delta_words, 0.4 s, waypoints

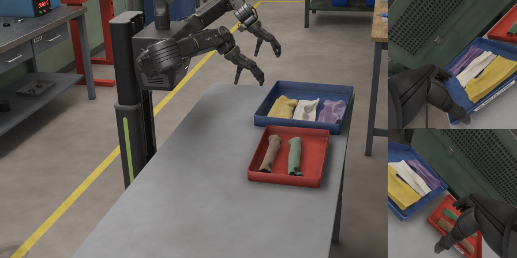R 169 714 1909, 4 100 -1, 98 -4 -21, 81, tips 12 -9 104, 18 88 105, 3 88 106, -10 88 103, -23 87 86. L 277 714 2231, 4 100 -1, -93 4 38, 81, tips 13 9 104, 18 -88 105, 3 -88 106, -10 -88 102, -23 -84 88. Base. Camera 1757, -2 43 90, 100 5 0

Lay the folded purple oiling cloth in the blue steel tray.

done
